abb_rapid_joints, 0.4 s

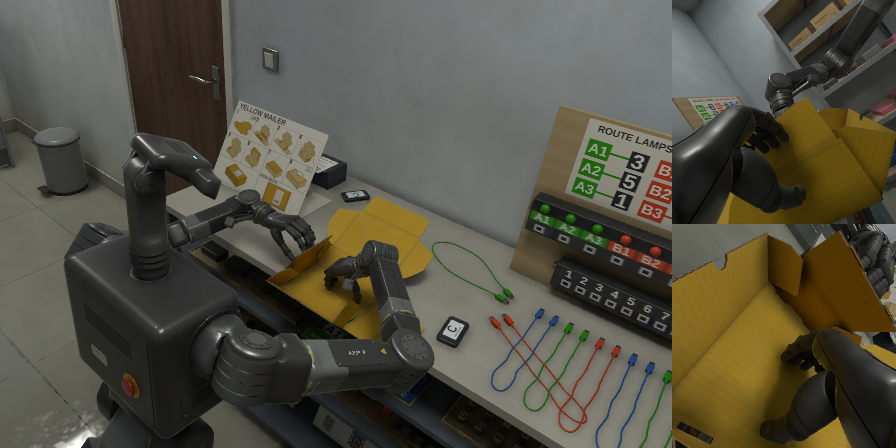R joints 71 27 -68 81 89 -63 -50, 540 -31 867, 18 3 -98, -2 100 3, 77, tips 12 0 124, 21 91 126, 4 93 125, -13 94 122, -27 94 108. L joints 51 34 -36 69 131 -77 -80, 519 119 938, -2 -75 -66, 1 66 -75, 56, tips 15 -12 125, 21 -83 125, 4 -82 125, -13 -83 122, -27 -85 109. Torso joints 262. Base. Camera -365 -675 1805, 67 51 -54, 64 -77 7
T_ROB_R: MoveAbsJ [70.8,26.9,-68.0,80.6,88.8,-62.6,-49.8], vmax, fine, tool0;
T_ROB_R: g_MoveTo 76.6;
T_ROB_R: Set_thumb [12.3,0.1,123.9];
T_ROB_R: Set_index [20.9,90.6,125.9];
T_ROB_R: Set_middle [3.8,92.6,125.3];
T_ROB_R: Set_ring [-12.7,93.8,121.9];
T_ROB_R: Set_little [-27.3,93.6,107.6];
T_ROB_L: MoveAbsJ [50.7,33.7,-36.0,68.6,131.4,-77.4,-80.4], vmax, fine, tool0;
T_ROB_L: g_MoveTo 55.7;
T_ROB_L: Set_thumb [14.8,-11.7,124.6];
T_ROB_L: Set_index [21.0,-82.7,125.3];
T_ROB_L: Set_middle [3.8,-82.0,125.3];
T_ROB_L: Set_ring [-12.7,-82.8,121.7];
T_ROB_L: Set_little [-27.5,-84.6,109.1];
Set_torso [262.2];
Set_base [0.0,0.0,0.0];

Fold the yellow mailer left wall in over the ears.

T_ROB_R: MoveAbsJ [69.8,26.9,-68.1,79.9,89.0,-62.1,-50.9], vmax, fine, tool0;
T_ROB_R: g_MoveTo 76.4;
T_ROB_R: Set_thumb [14.7,0.9,124.8];
T_ROB_R: Set_index [21.2,92.5,125.9];
T_ROB_R: Set_middle [3.8,92.8,125.3];
T_ROB_R: Set_ring [-12.7,94.3,121.8];
T_ROB_R: Set_little [-27.5,94.9,106.6];
T_ROB_L: MoveAbsJ [52.1,35.5,-35.3,69.1,131.3,-78.9,-78.5], vmax, fine, tool0;
T_ROB_L: g_MoveTo 55.8;
T_ROB_L: Set_thumb [14.9,-11.5,124.5];
T_ROB_L: Set_index [21.0,-81.1,125.3];
T_ROB_L: Set_middle [3.7,-81.9,125.8];
T_ROB_L: Set_ring [-12.7,-82.4,121.7];
T_ROB_L: Set_little [-27.5,-84.9,109.0];
